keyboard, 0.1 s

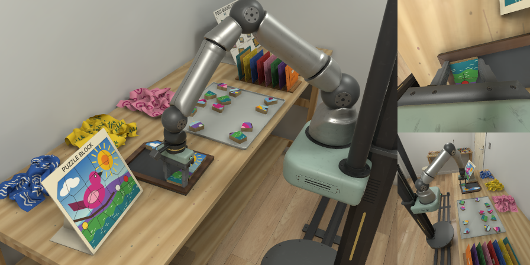R -63 822 1021, 0 100 0, -83 0 56, 57. Base. Camera 1651, 1 53 85, 100 -1 0

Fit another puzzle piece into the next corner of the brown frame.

> z14
